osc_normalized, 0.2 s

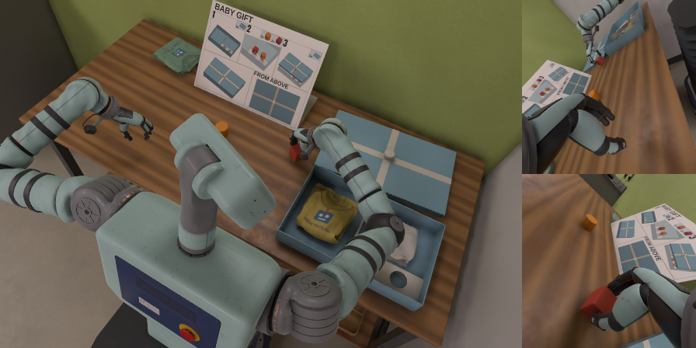R 593 0 48, 0 0 -100, 52 85 0, 35, tips 13 14 104, 17 61 106, 3 62 106. L 339 416 102, 0 0 -100, -66 75 0, 32, tips 13 -17 105, 18 -62 106, 3 -62 105. Base. Camera -125 -200 994, 51 22 -83, 49 -87 7

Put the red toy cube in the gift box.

[-0.004, -0.006, 0.109, -0.003, 0.000, 0.014, 0.51, 0.000, 0.000, 0.000, 0.000, 0.000, 0.000, 0.000, 0.000, 0.000, 0.000, 0.000, 0.000, 0.000, 0.000, 0.000, 0.19, 0.000, 0.000, 0.000, 0.000, 0.000, 0.000, 0.000, 0.000, 0.000, 0.000, 0.000, 0.000]
